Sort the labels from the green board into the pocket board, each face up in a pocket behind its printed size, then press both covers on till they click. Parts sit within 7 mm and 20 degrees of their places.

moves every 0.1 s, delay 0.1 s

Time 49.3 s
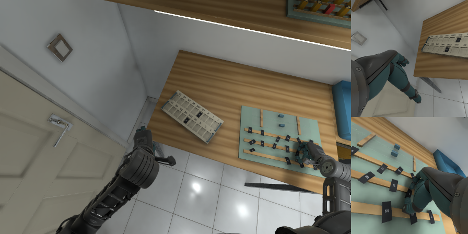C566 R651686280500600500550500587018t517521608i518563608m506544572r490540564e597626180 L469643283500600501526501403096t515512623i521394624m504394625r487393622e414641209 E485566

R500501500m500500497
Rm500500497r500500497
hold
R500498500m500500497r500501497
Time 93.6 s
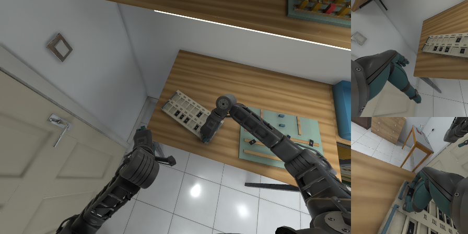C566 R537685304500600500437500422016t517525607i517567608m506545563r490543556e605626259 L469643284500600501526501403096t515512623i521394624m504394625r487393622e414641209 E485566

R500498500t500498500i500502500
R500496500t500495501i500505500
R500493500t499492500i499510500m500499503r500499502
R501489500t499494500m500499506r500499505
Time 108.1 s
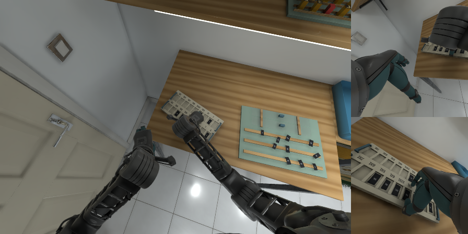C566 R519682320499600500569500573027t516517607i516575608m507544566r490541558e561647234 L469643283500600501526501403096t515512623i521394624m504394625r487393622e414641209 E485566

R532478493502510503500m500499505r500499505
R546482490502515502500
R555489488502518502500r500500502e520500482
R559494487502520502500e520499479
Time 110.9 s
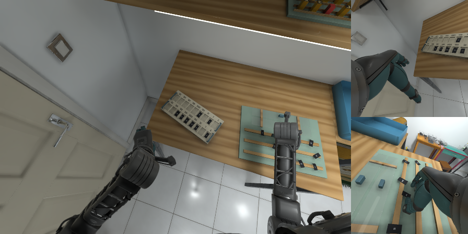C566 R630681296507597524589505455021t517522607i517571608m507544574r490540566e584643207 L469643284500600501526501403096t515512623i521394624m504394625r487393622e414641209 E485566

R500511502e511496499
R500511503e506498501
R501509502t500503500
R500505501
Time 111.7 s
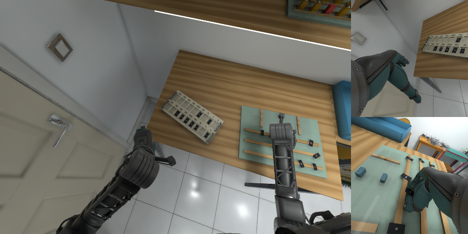C566 R631687297506597522590504457014t517526606i518565607m507544573r490540565e588642207 L469643284500600501526501403096t515512623i521394624m504394625r487393622e414641209 E485566

Rt500504501i500496501m500500501r500500501
Rt500504500
Rt501504500i501495500
Ri501495500
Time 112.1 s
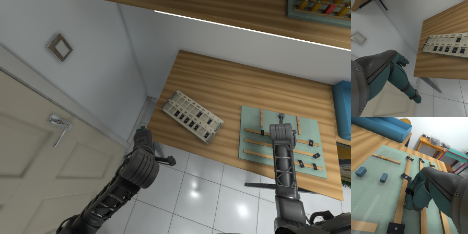C566 R631687297506597522591504458008t517530607i518561608m506544574r490540566e588642207 L469643284500600501526501403096t515512623i521394624m504394625r487393622e414641209 E485566

Rt500503500i501495500
Rt500500499i500499499
Rt500501498i500498498m500500499r500500499
Rt500503498i500497498m500500497r500500497
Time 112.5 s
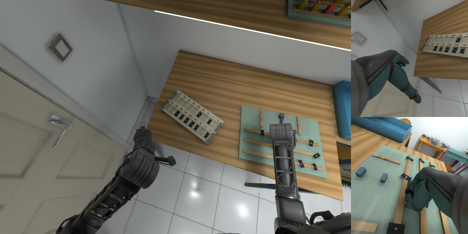C566 R631687297506597523591504458005t518531607i519558608m506544574r490540566e588642207 L469643284500600501526501403096t515512623i521394624m504394625r487393622e414641209 E485566

hold
Ri501496499m500500497r500500497
Ri501495498m500500497r500500497
Rt500502499m500500497r500500497
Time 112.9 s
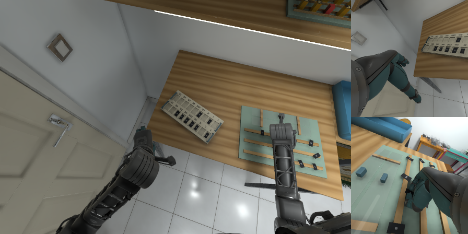C566 R631687297506597523591504458003t518533606i519558608m506544571r490540563e588642207 L469643284500600501526501403096t515512623i521394624m504394625r487393622e414641209 E485566

R500500500m500500497r500500497
R500495500499500501500
R499489501498500501500m500500497r500501498
R495480503498495500500t501503497m500500497r500501498
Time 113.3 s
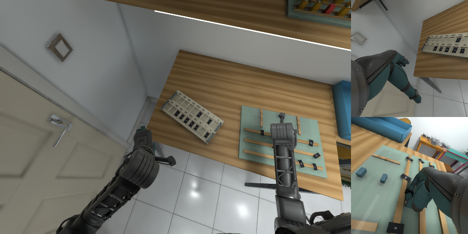C566 R631685297505597522591504458003t518533607i519557608m507544567r490541560e589642207 L469643283500600501526501403096t515512623i521394624m504394625r487393622e414641209 E485566

R488474505498489500500
R478474507497480500500m500501498r500501498
R469478511497472500500e517490489
R463485513498467500500e520488488
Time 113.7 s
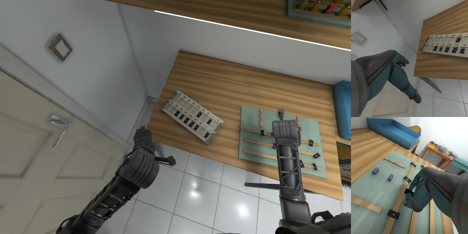C566 R623675300501598519598503479003t518533607i519557607m507545564r490542557e591640206 L469643284500600501526501403096t515512623i521394624m504394625r487393622e414641209 E485566

R461490514498465500500t500503497m500500499r499501499e520488489
R459495514498464499500e520488492
R459498514498464499500e521487496
R459500514498464499500e522487500
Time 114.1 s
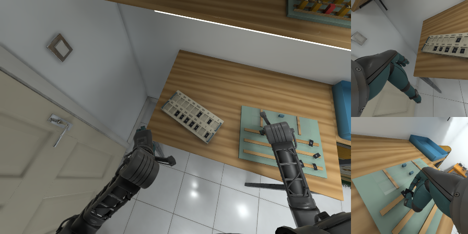C566 R606672306494599513595502530003t518533607i519557607m507545563r489543556e600635202 L469643284500600501526501403096t515512623i521394624m504394625r487393622e414641209 E485566

R460500515498464499500e523487505
R460500515499464499500e523486510
R460500515499464499500e524486515
R459500514499464499500e523486520
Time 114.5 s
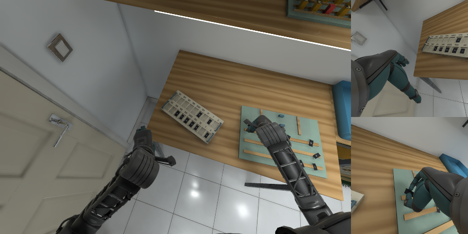C566 R587672313490599505561502579003t518533607i519557607m507545563r489543556e612628206 L469643283500600501526501403096t515512623i521394624m504394625r487393622e414641209 E485566

R459500515500464499500e522486525
R460500515500464499500e521486530
R460500515500464498500e519486535
R459499516501464498500e516485539
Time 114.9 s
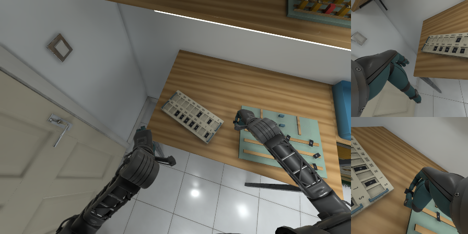C566 R571672318492600499519502598003t518533607i519557607m507545563r489543556e619624215 L469643283500600501526501403096t515512623i521394624m504394625r487393622e414641209 E485566

R459500516501464499500
R460501515501465499500
R460502515501465499500
R461506515501466499500
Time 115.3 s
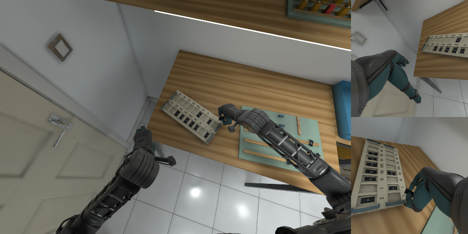C566 R554672324496600497466501594003t518533607i519557607m507545563r489543556e624618232 L469643283500600501526501403096t515512623i521394624m504394625r487393622e414641209 E485566

R464509514502468499500
R469512512502473499500
R476515509502479499500
R485515506502487499500
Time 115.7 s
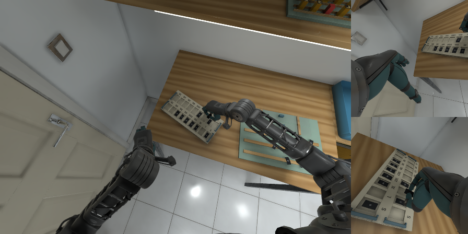C566 R539677329499600498429501571003t518533607i519557607m507545563r489543556e620618248 L469643284499600501526501403096t515512623i521394624m504394625r487393622e414641209 E485566

R492512503502493499500
R497507501
hold
hold
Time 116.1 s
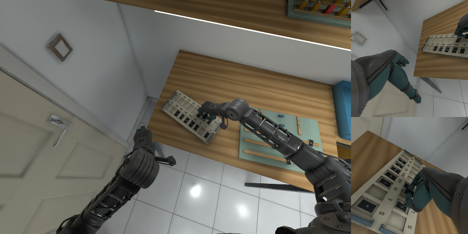C566 R536681330501600500423501564003t518533607i519557607m507545563r489543556e616620251 L469643284500600501526501403096t515512623i521394624m504394625r487393622e414641209 E485566

hold
hold
hold
R501500501
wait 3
R499504499
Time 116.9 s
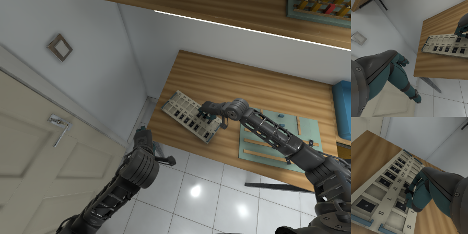C566 R536681331500600500423500564003t518533607i519557607m507545563r489543556e616620251 L469643283500600501526501403096t515512623i521394624m504394625r487393622e414641209 E485566

R499509499500499500500
R499510499
R500507500t499504496i500497499
R500504500
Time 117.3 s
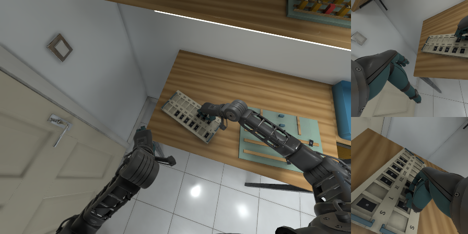C566 R536684330500600500422500563003t518533607i519557607m507545563r489543556e616621251 L469643283500600501526501403096t515512623i521394624m504394625r487393622e414641209 E485566

hold
hold
hold
Rt500501499i500497499
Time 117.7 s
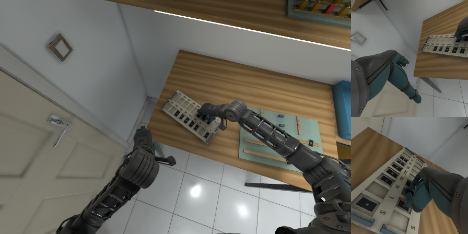C566 R536685330500600500422500563003t517534606i518559608m507545563r489543556e615621251 L469643284500600501526501403096t515512623i521394624m504394625r487393622e414641209 E485566

R500499500t500500501i500499500
R500498500t500498500i500502499
R500496500t500495501i499504500
R500493500t500489499i499512499m500499503r500499502
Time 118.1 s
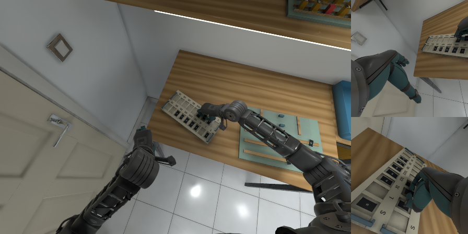C566 R536684330500600500422500563005t517532606i518560608m507545563r489543556e615621251 L469643284500600501526501403096t515512623i521394624m504394625r487393622e414641209 E485566

R501489500500501500500t499487501i498515500m500499506r501498506
R508482498500506500500i499511499r501497507
R518477495500513500500t499496500m500500506r500498506
R532478490500522500500i500501500m500500506r500499504
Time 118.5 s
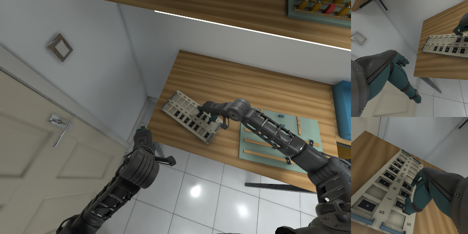C566 R540677329500600500429500570025t516519607i516575607m507544569r490540563e620618249 L469643284500600501526501403096t515512623i521394624m504394625r487393622e414641209 E485566

R543483486499530500500r500500503e523487466
R553490483499535500500e520490457
R559496482500537500500e515492452
R563499482500535500500e510494449
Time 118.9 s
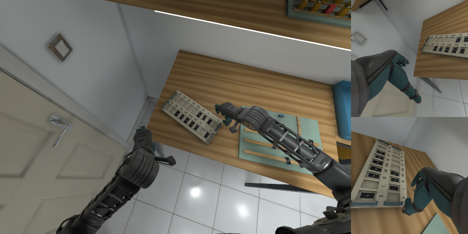C566 R558672323500600499464501593025t516519606i516575608m507544574r490540566e627614237 L469643283500600500526501403096t515512623i521394624m504394625r487393622e414641209 E485566

R565500481500532500500
R566501481500527499500
R566502481500521499500
R564505481500516499500
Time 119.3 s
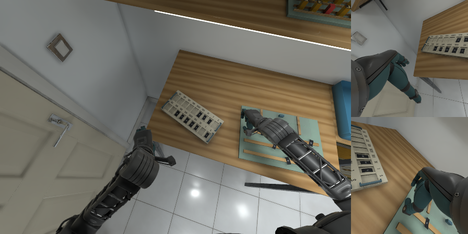C566 R585671315500600500506500600025t516519606i516575608m507544574r490540566e630611215 L469643283500600500526501403096t515512623i521394624m504394625r487393622e414641209 E485566

R559508482500512500500
R548513485500508500500
R536516490500505499500
R521516494
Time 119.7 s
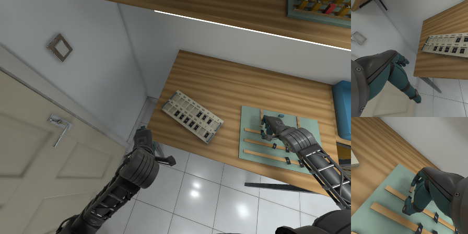C566 R610676308500600500523500597025t516519606i516575608m507544574r490540566e628607198 L469643283500600500526501403096t515512623i521394624m504394625r487393622e414641209 E485566

R510513497
R503508499
R501503500
hold
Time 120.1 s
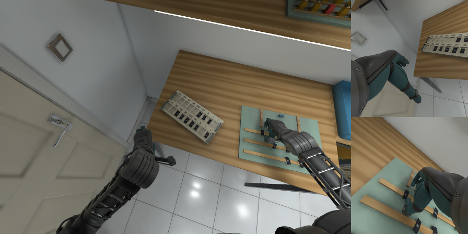C566 R613680307500600500523500597025t516519606i516575608m507544574r490540566e627608197 L469643283500600501526501403096t515512623i521394624m504394625r487393622e414641209 E485566

hold
R499507500e501500503
R499514500
R500514500
R500511500
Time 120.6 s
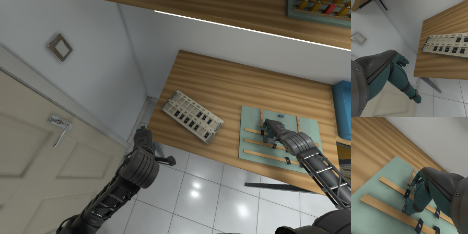C566 R613683307501600500523500597025t516519606i516575608m507544574r490540566e627608198 L469643284500600501526501403096t515512623i521394624m504394625r487393622e414641209 E485566

hold
R500502500
hold
R500500500499500500500
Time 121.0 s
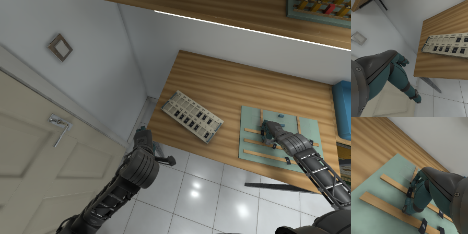C566 R613686307501600500523500597025t516519606i516575608m507544574r490540566e627610199 L469643284500600501526501403096t515512623i521394624m504394625r487393622e414641209 E485566

R500500500
hold
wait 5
Rt501504500i501495500
hold
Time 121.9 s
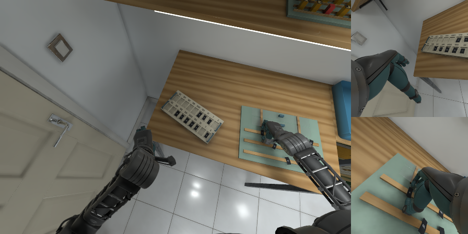C566 R613686307501600499523501597025t516519606i516575608m507544574r490540566e627609199 L469643284500600501526501403096t515512623i521394624m504394625r487393622e414641209 E485566

Ri501495500
Ri500495500
R500500500t500501500i500495500
Rt500503500i500495500
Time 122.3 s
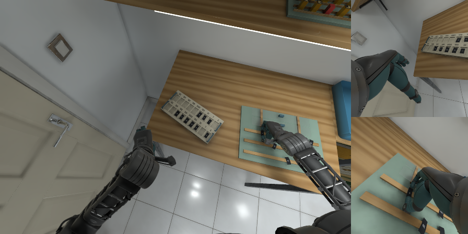C566 R613686307501600499523501597017t517523606i517568608m507544574r490540566e627609199 L469643284500600501526501403096t515512623i521394624m504394625r487393622e414641209 E485566

Rt500504500i500495500
Rt500501499i500498499
Rt500503498i501496497m500500498r500501498
Rt500504498i501495497m500500497r500500497
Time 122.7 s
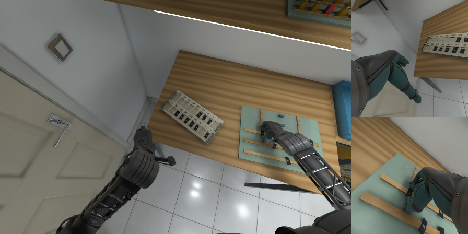C566 R613686307501600499523501597016t517524607i517566608m507544574r490540566e627609199 L469643284500600501526501403096t515512623i521394624m504394625r487393622e414641209 E485566

Rm500500497r500500497
Rm500500497r500500497
Rm500500497r500500497
hold
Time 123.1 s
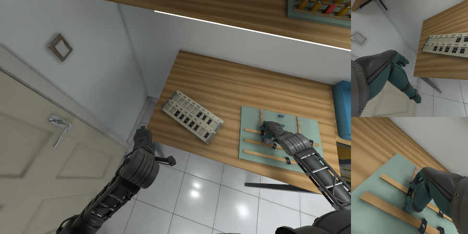C566 R613686307501600499523501597016t517524607i517567608m507544570r490541562e627609199 L469643283500600501526501403096t515512623i521394624m504394625r487393622e414641209 E485566

R500501500m500500497r500500497
R500498500
R500492500m500500497r500501497
R498485505
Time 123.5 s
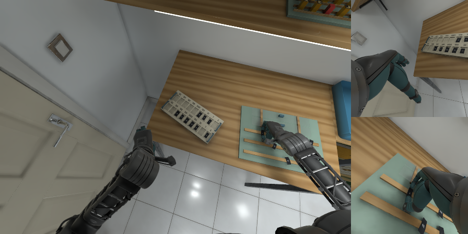C566 R613684307501600499523501597016t517524607i517567608m507544566r490541558e627609199 L469643283500600501526501403096t515512623i521394624m504394625r487393622e414641209 E485566

R495479513m500500497r500501498
R489477527
R483480541
R477483551500498500500m500501499r500502499e507506554
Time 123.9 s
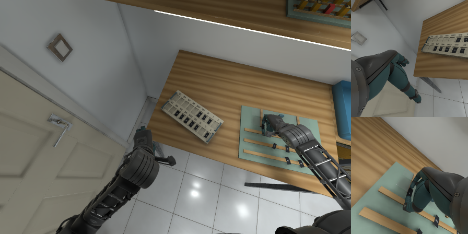C566 R609677315501600499523501597016t517524607i517567608m507544563r490542556e629609203 L469643283500600501526501403096t515512623i521394624m504394625r487393622e414641209 E485566

R472487556500495500500e505502562
R468491553500487500500e503496560
R463496546500476500500
R463499533501468500500
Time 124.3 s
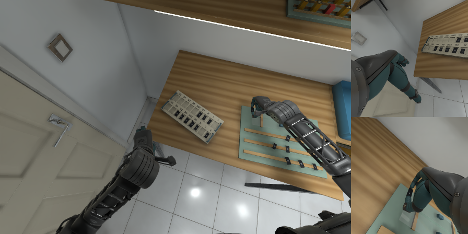C566 R595672340501600499503501600016t517524607i517567608m507545563r490544555e631608234 L469643284499600501526501403096t515512623i521394624m504394625r487393622e414641209 E485566

R466499518501465500500
R470500505500463501500
R473501498500463501500
R475500494501463501500
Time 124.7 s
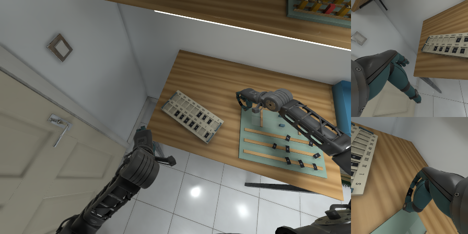C566 R583672345501600499458501591016t517524607i517567608m507545563r490544555e632603244 L469643283500600501526501403096t515512623i521394624m504394625r487393622e414641209 E485566

R475501490501462501500
R476501488500463501500
R477502486500463500500
R478502485500462500500
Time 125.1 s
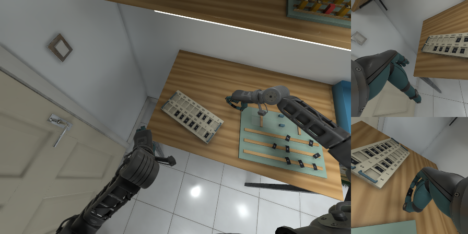C566 R573672340501600500417501556016t517524607i517567608m507545563r490544555e630602250 L469643283500600501526501403096t515512623i521394624m504394625r487393622e414641209 E485566

R479502484500462500500
R480503483500463500500
R480504482499463500500
R480505481499463500500
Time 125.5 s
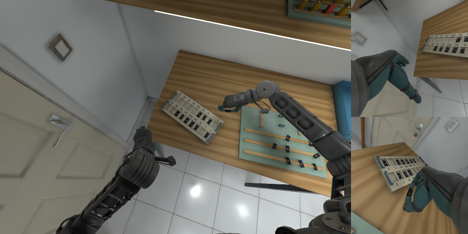C566 R564673333501600500400501504016t517524607i517567608m507545563r490544555e624608255 L469643283500600501526501403096t515512623i521394624m504394625r487393622e414641209 E485566

R481505482500463500500
R482507481500464500500
R482508482500466500500
R484509484500470499500
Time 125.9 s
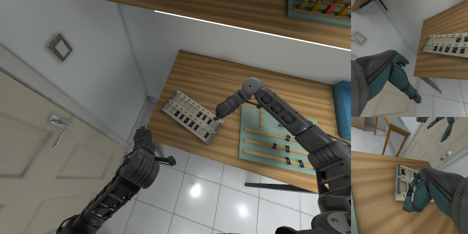C566 R555676325500600500413500451016t517524607i517567608m507545563r490544555e616613263 L469643284500600501526501403096t515512623i521394624m504394625r487393622e414641209 E485566

R487509487500475499500
R491509490500481500500
R494509494499488500500
R497507496499494500500
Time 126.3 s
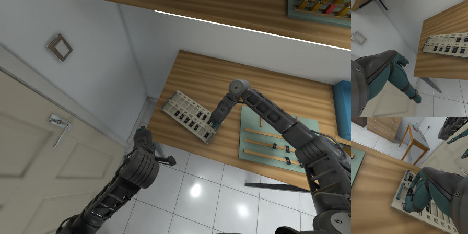C566 R550680320500600500434500425016t517524607i517567608m507545563r490544555e610616267 L469643284500600501526501403096t515512623i521394624m504394625r487393622e414641209 E485566

R499503499
hold
R500500500
hold
R500503499500499499500
